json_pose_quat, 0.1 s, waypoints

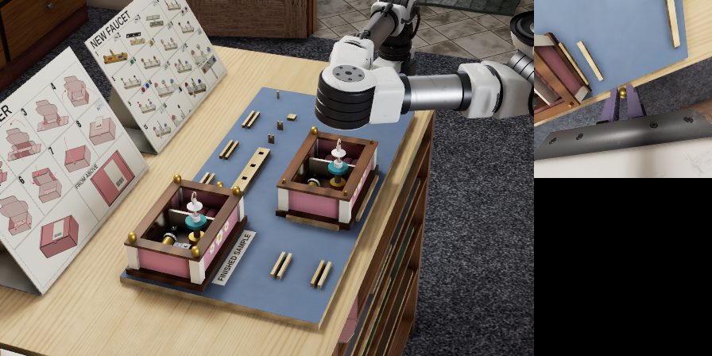R 559 -97 113, 1 -1 -100, 0 -100 1, 14. Base. Camera -72 1401 1060, 44 -69 -57, -86 -52 -2
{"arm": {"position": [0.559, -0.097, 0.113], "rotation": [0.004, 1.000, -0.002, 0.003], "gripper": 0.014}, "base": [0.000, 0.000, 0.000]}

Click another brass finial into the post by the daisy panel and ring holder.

{"arm": {"position": [0.551, -0.018, 0.125], "rotation": [0.001, 1.000, -0.005, -0.003], "gripper": 0.008}, "base": [0.001, 0.000, 0.000]}
